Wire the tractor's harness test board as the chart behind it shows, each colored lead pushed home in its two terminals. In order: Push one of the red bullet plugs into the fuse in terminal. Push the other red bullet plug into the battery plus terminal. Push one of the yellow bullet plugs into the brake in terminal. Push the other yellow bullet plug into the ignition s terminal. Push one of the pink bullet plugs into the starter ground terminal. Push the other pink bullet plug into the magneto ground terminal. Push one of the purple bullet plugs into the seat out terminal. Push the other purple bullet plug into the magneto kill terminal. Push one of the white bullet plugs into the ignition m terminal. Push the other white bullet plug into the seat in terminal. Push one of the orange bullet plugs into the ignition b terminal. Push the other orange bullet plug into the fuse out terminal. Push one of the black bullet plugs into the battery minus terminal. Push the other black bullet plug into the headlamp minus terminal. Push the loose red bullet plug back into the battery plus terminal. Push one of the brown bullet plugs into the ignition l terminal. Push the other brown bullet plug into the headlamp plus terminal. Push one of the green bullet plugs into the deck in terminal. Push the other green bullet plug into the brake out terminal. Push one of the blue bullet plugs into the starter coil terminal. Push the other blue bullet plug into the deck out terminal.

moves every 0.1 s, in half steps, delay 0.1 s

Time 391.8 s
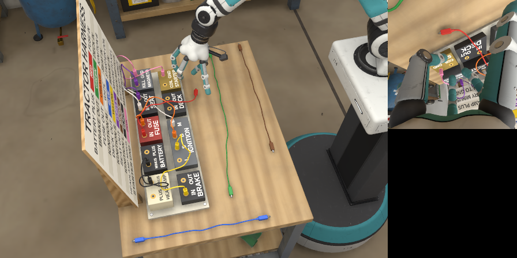C557 R479764484470595489414468460042t500471646i611464631m517523646r483524646l387464629e575640477

R511504495512470482500t500505498i501500499m497497498r503496498l501500501
R511504495513470484500t500511495i499500501m494492496r506492496l503501502
R511506495514472485500t500501500i503499497m500500501r500499500l500500499
R508508494514472485500t500504499i501499499m498497499r502497499l501500501
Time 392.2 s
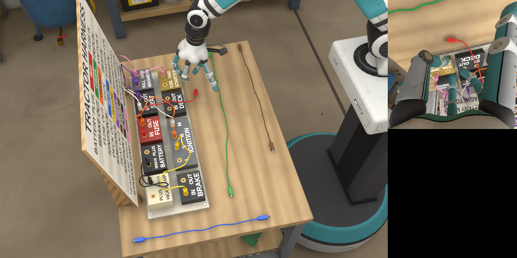C557 R481766483485599494422484439026t500480642i609465633m512517643r487518643l390464632e572642475

R508508494514472485500t500492504i504499496m504505503r496505503l497499497
R511508495515472487500m503504502
R508508494517472489500
R508510494519472489500i504499496
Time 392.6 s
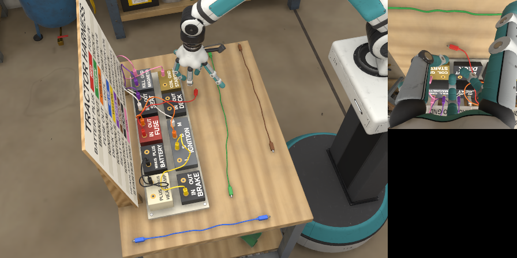C557 R483768481496600505439502421039t500473646i610464632m516522646r484522646l391464632e568645473

R508512494519472489500l498500498
R508510497519472492500
R509510496520472494500l498499498
R509512496520472494500l495498495
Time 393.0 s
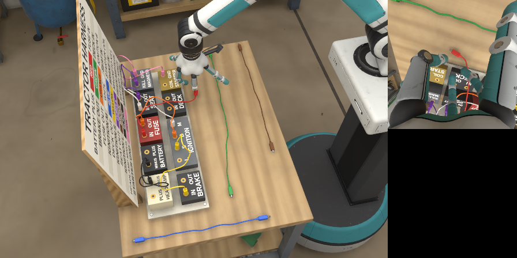C557 R485771481499598518456516412039t500472646i611464631m516522647r484522646l392465634e566647468

R507512496520472494500l495498495
R505512497521472495500
R505512497522472497500l497499498
R506512498522472500500
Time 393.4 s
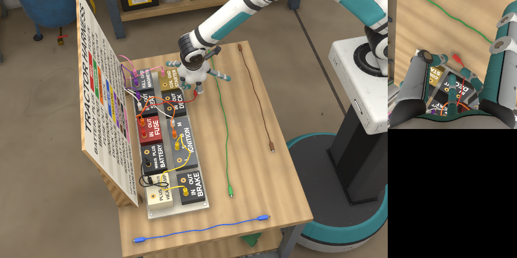C557 R486774480498594533476531408039t500472646i611464631m516522647r484522646l391464632e565648464

R507514500522474500500l496499496
R506514498520474501500l497499497
R504514499516480502500
R503512501510486500500
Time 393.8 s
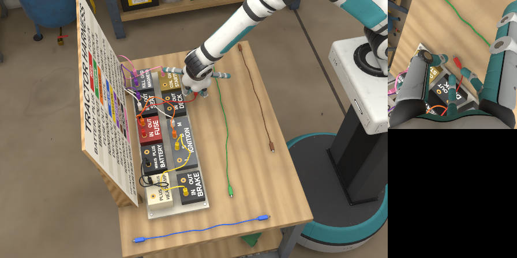C557 R486777480490588546494545411039t500472646i611464631m516522647r484522646l387463629e564649460

hold
R501502502501498502500
hold
hold
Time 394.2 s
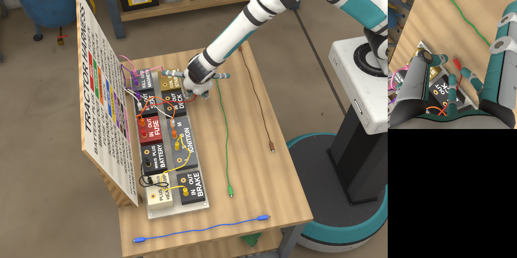C557 R486778480488588547496546412039t500472646i611464631m516522647r484522646l387463629e564649460

hold
R502502511
R501506519500498500500
R501516516
R501524509
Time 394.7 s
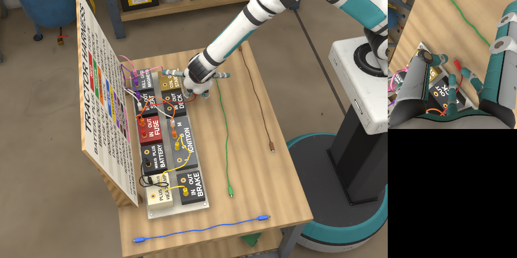C557 R486779483488588547497547412039t500472646i611464631m516522647r484522646l387463629e563650461

R501526502
R501522502
R501514502
R501508502
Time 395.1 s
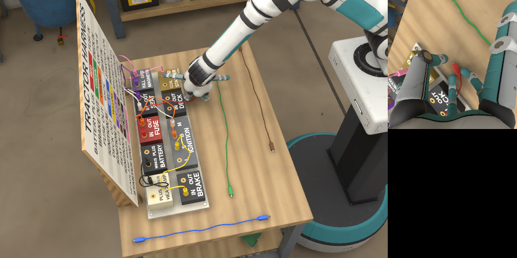C557 R486785483488588547497547412039t500472646i611464631m516522647r484522646l387463629e561653461

hold
hold
hold
R503500501t500503500i502499498m498497500r502498500
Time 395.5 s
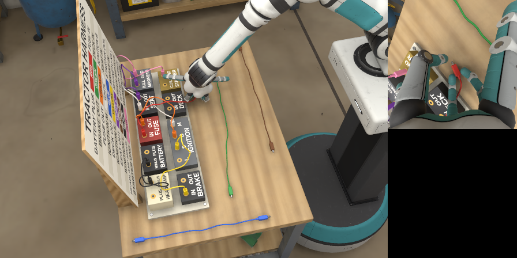C557 R486786483488588547497547412039t500472646i611464631m516522647r484522646l387463629e560653461

R503502501t500505500m497496500r503497500
Rm497496500r503496500
R501500502t500505500m497496500r503496500
Rt500504500m498496500r503496500
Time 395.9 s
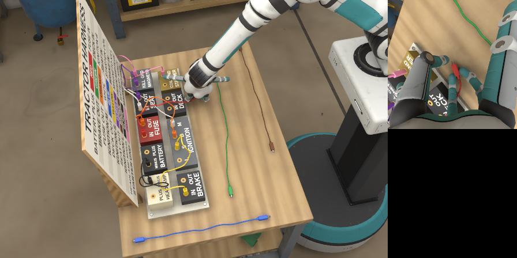C557 R486786483488588547497547412031t500477646i612464630m514519647r486520647l387463629e560654460

Rt500502499i501500499m498498499r501498499l500500501
Rt500510494i498500501m494492495r506492495l504502504
Rt500517489i495501504m490487490r510487490l506502505
Rt500516490i493502506m490488491l508503507
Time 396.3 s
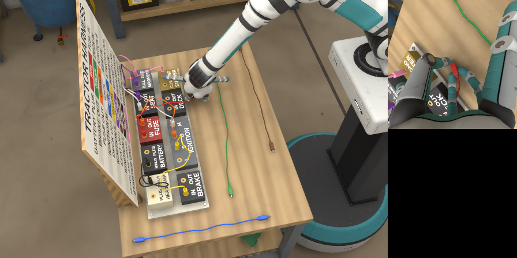C557 R486786483488588547497547412020t500484643i610464632m512513645r487515645l389464631e560654460

Rt500511493i494502505m489490492r511490492l507502505
Rt500507496i496502503m489492493r511491493l504501503
Ri497501502l502501501
Rt500506497
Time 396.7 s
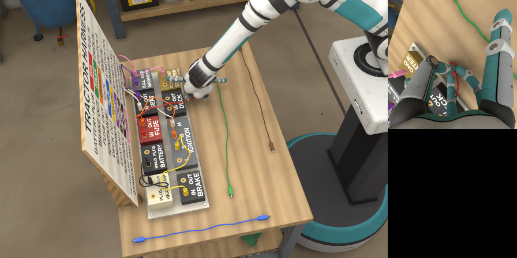C557 R486786483488588547497547412007t500494638i601467639m511507642r488510643l401468640e560654460

Rt500505498i497501502m489494494r511492494l499500499
Rt500503499i496501502m490495495r510494495
Rt500501500m491496496r509495496
Rt500500501i497501502m492498498r508497497
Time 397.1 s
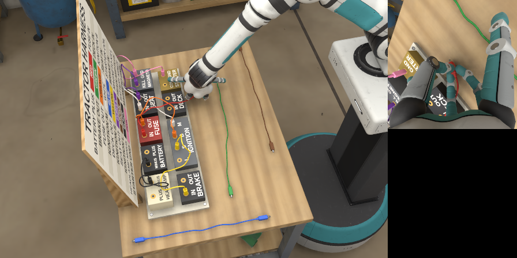C557 R486786483488588547497547412007t500494639i598468641m511507643r488509644l404469643e560654460

Rt500497502i495502502m494500499r506499498
Rt500494504i495502503m496502500r504501500l496498497
Rt500494504i498501501m496503500r504502500l495498497
Rt500494504m497504501r503503501l494498496
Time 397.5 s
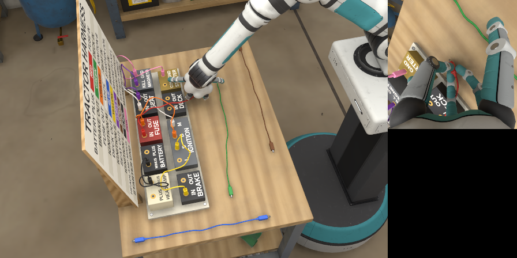C557 R486786483488588547497547412011t500490642i593470644m512508644r488510645l405469643e560654460

Rt500492504i516495489m501507503r501505502l485495488
Rm500507502r502505501l487496490
Rm499507502r502504501
Ri510497492m498505501
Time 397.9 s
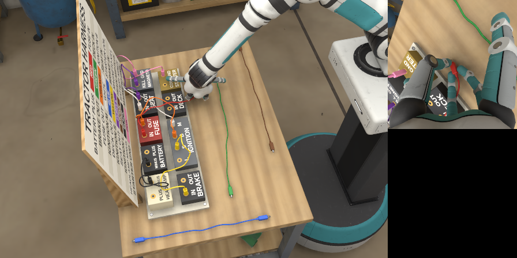C557 R486786483488588547497547412023t500482646i605466635m513515647r487516647l394466636e560654460

Rt500501500m498503500l494498495
Rt500503499i504499497m497497498r503497498
R501496502t500507497i499500501m495493496r505493496l499500499
R501490502t500510495i494502505m493491495r507490495l503501503
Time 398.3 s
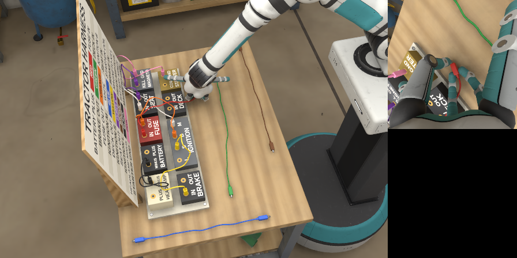C557 R486786483488588547497547412023t500483646i613464629m513516647r487517647l389464631e560654460

R503482501i493502506m493492495r507492495l506502505
R503476501t500495502i497501502m498502501r502502500l503501503
R501470502t500492504i505498496r502504501l495498495
R502468503t500492504m498505502r502505502l494498494
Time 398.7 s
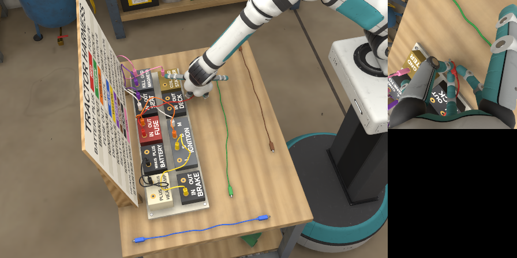C557 R486782483488588546497546411015t500487644i607465634m512511646r488512646l393466635e562651461

R502468503m497504501r503502501l496499497
R501474502m496503500r504501500
R501480502l496499496
R503488501r505499499l497499497
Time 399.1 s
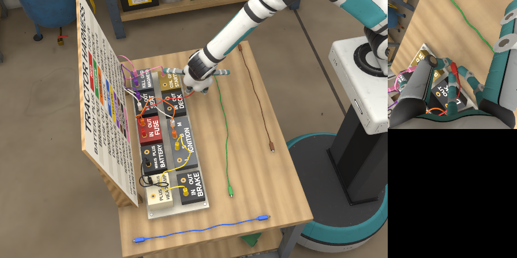C557 R486776483488588546497546411023t500482647i612463629m512516648r488517648l390465632e565648461

Rm495500499r505498498
Rm495499499r505497498
R501498502
Rm494498498r506497497
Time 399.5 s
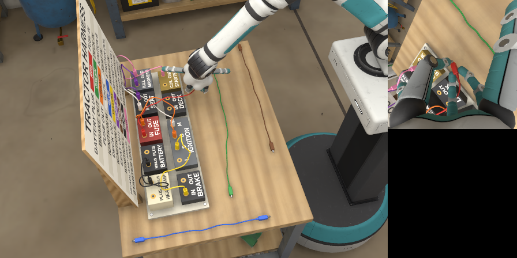C557 R486775483488588547497547412023t500482647i612463629m512516648r488516648l388464629e565648461

Rr506497497
Rm494498498r506496497
R501486502497504499500m493498498r506496497
R501466497492512498500m493498497r507496497
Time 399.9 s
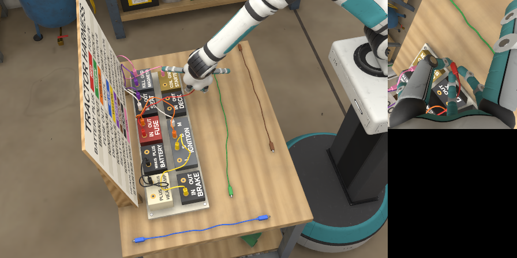C557 R486774483489588546496546411022t500482647i612463629m512515648r488515647l387464629e566647461

R500444490486520500500
R500430483483526500500m493499497r508497496
R497424473482528498500
R494426466480528499500
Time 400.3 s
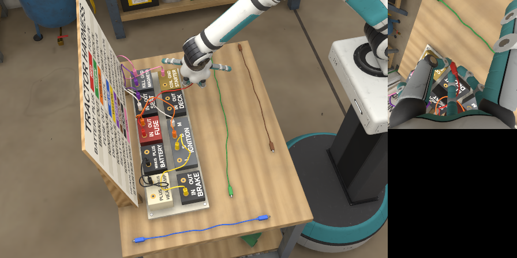C557 R486762480495592538482537409020t500482647i613463629m512514647r488514647l387464629e571643462

R489434455481526501500m492500498r508498497
R482446445482526502500r509498497
R476460436481528503500
R471468432482528505500
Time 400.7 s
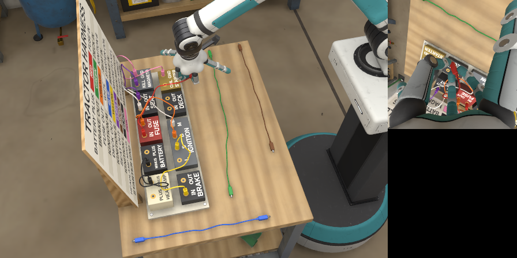C557 R482749466501597523460522411020t500482647i613463629m512514647r488514647l387464629e572642461

R469474432482526505500m491500497r510498497
R467478430481526508500
R467482430481526508500
R467484430482526510500m490500497r510498496
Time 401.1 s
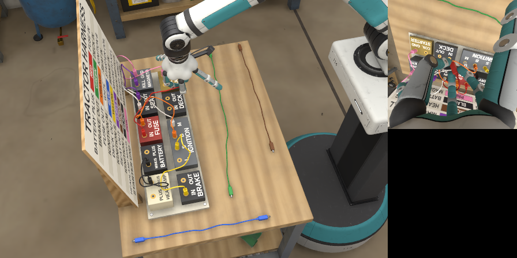C557 R475744452500599512444510418020t500482647i613463629m512514647r488514647l387464629e569645458

R467488430482526510500
R466490429483526511500r511499496
R465492430485526513500
R466494429485526513500m489500497
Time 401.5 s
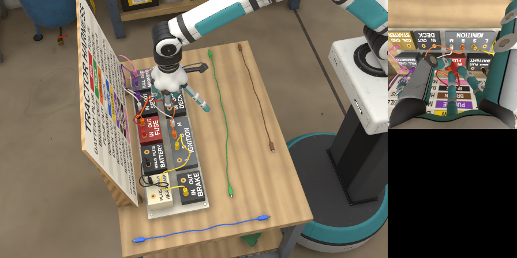C557 R467742435493600500428495431020t500482647i613463629m512514647r489514647l387464629e566648454

R466496431485526513500
R463500431486526515500
R461514439488526515500
R464532450488526515500r512498496
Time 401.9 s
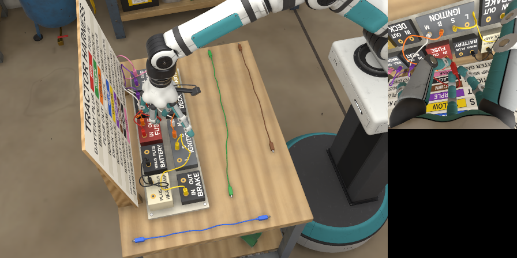C557 R458742419483598493417481448021t500482647i613463629m512515647r489514647l387464629e563653449

R469552468488526518500m488500496
R479568487488526518500r512498495
R490572500491526518500m488499496r512498495
R495566503492526517500
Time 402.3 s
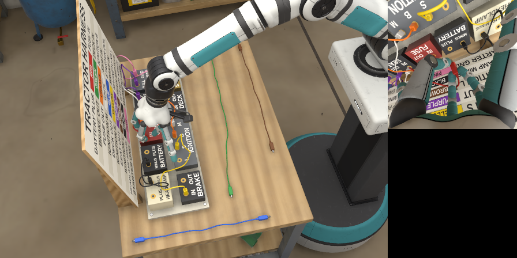C557 R451757412468594490411466470021t500482647i613463629m512515647r489514647l387464629e561656446

R499550503494522516500m487499496
R502532503496516512500r513498495
R502514503498510508500
R502504503
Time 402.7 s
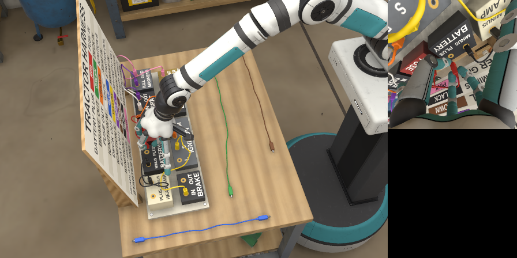C557 R451765412459591492411458482021t500482647i613463629m512515647r489515647l387464629e561657445

R501500502
Rm486499495
hold
Rr514498495
Rm486498495
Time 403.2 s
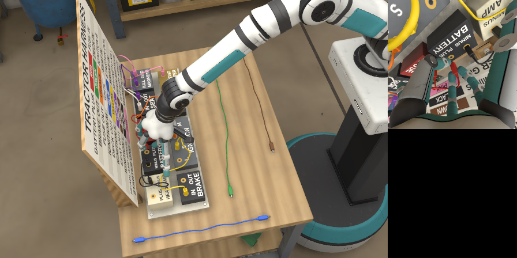C557 R450766412458590492411457483021t500482647i613463629m511515647r489515647l387464629e561657445

hold
hold
R502496503m485498495
Rr515497494
hold
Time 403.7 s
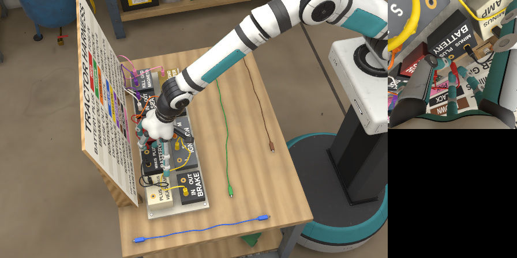C557 R451765413458590492411457483021t500482647i613463629m511514647r489515647l387464629e561657445

R502498503
Rm485498494
R499498503
R493506500r516497494
R487514495
R491514497m484499494
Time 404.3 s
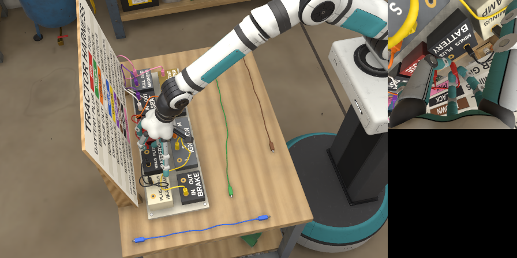C557 R449767412458590492411457483020t500482647i613463629m511514647r489514647l387464629e559659445

R497508499r516497493
R502506503
R502504503
R505502504r517497493
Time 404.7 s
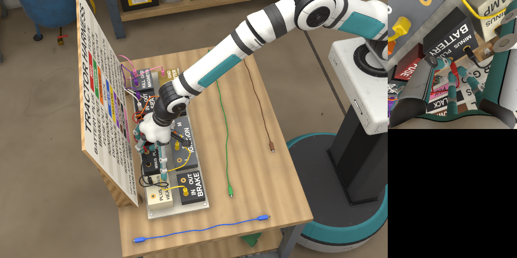C557 R448769412458590492411457483020t500482647i613463629m511514647r489514647l387464629e558660444

R509500503499500498500
R509498503501500487500
R505496504505500475500
R504496502506500469500m483498493
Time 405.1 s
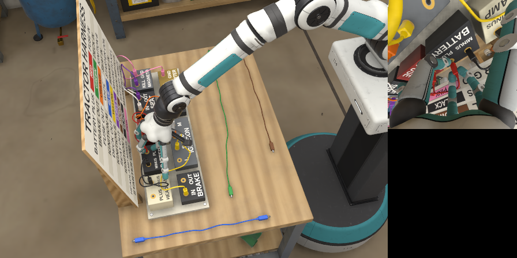C557 R449769412463593493409463483021t500482647i613463629m511515647r489515647l387464629e557663444

R506496501506500469500m483497493
R507494503506500469500
R508496504506500469500r518494492
R505498504503500479500m483495492
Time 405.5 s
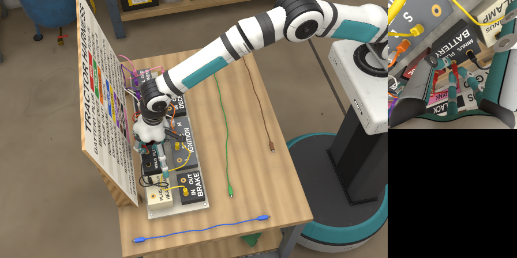C557 R450768412485599497403485481022t500482647i613463629m511517647r489516647l387464629e551674443

hold
R505500504m483494492r518494492
hold
Rm483493491r518494491
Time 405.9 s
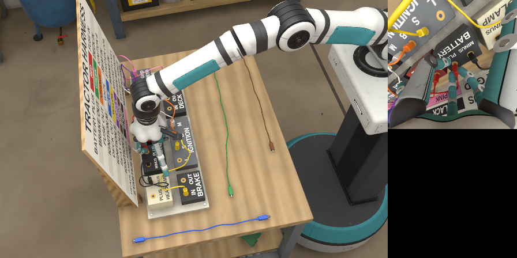C557 R451768412491600498402491481022t500482647i613463629m511516647r489515647l387464629e550676443

hold
R504502502r518493491
R504504502m482492491
R505506504
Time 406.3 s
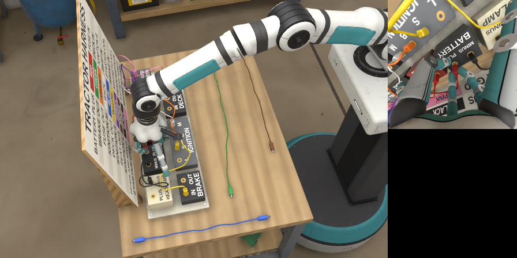C557 R451768412491600498402491481021t500482647i613463629m511516647r489515647l387464629e550676443

R505506504m482492491
R503506505r519494491
R502508503m482492491r519494491
R505508504
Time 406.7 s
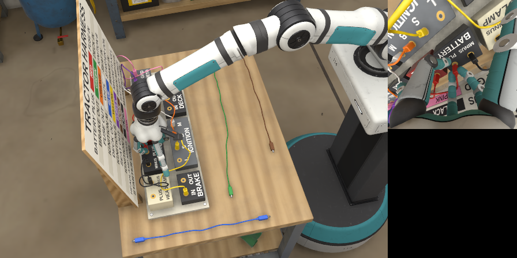C557 R451768412491600498402490481021t500482647i613463629m511515647r489514647l387464629e550676443

hold
R505508504
hold
hold
